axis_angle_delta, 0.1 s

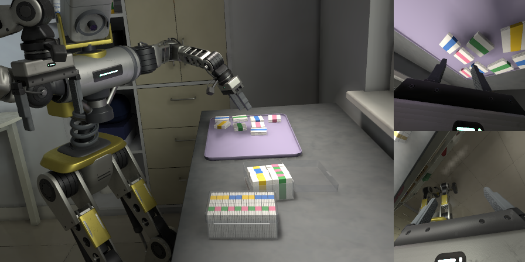R 316 -342 309, 0 0 -100, 0 -100 0, 110. L 308 471 101, 43 26 -86, -80 56 -22, 58. Base. Camera 1012 -797 518, -56 76 -33, 82 57 -8

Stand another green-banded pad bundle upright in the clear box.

right position: 0.0 0.0 0.0
left position: -3.4 2.9 -1.0; rotation: 0.83 -0.11 -0.54 9.2
base: 0.0 0.0 0.0
